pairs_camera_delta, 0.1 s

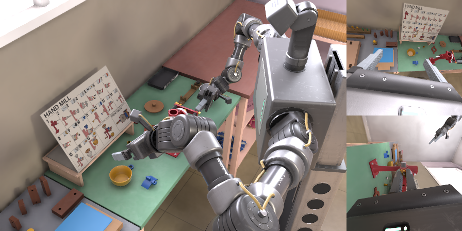R 103 -21 1676, -52 55 -65, 21 -65 -73, 12. L -115 84 1115, -55 16 82, 68 -47 56, 110. Base. Camera 1908, 0 -76 -65

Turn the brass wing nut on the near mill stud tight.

R: position x=+2 y=+1 z=+1 rotation rx=-14.5 ry=+15.3 rz=-18.5 grip=-5 | L: position x=+0 y=+0 z=+0 | base forward=+0 left=+0 turn_left=+0.0
